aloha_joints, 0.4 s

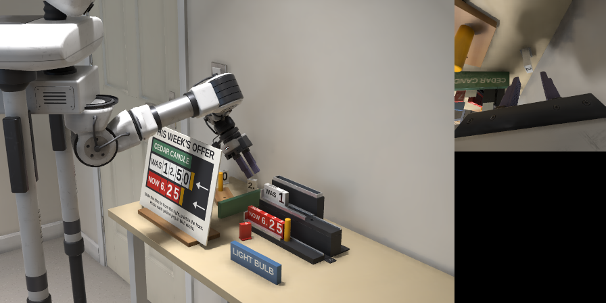R joints -20 107 -116 90 -98 90 -46, 639 423 73, 53 -26 -81, 44 90 -1, 42. Torso joints 673. Base. Camera 617 -1460 753, -3 95 -31, 100 3 0
[-0.352, 1.871, -2.026, 1.567, -1.717, 1.563, -0.807, 0.38, 0.673, 0.000, 0.000, 0.000]

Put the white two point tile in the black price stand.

[-0.351, 1.840, -2.050, 1.553, -1.744, 1.537, -0.803, 0.38, 0.673, 0.000, 0.000, 0.000]
